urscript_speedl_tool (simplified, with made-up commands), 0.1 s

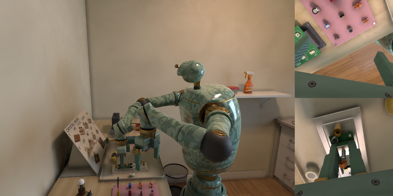R -141 569 938, 0 100 0, -14 0 99, 17. L 2 420 713, 0 100 0, 64 1 77, 110. Base. Camera 605, 0 20 98, 100 0 0

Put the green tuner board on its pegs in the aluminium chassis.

right: speedl(in_tool([0.000, 0.000, 0.000, 0.00, 0.00, 0.00]), a=5)
right: rq_move(229)
left: speedl(in_tool([0.000, 0.000, 0.000, 0.00, 0.00, 0.00]), a=5)
left: rq_move(0)
set_base([0.000, 0.000, 0.00])
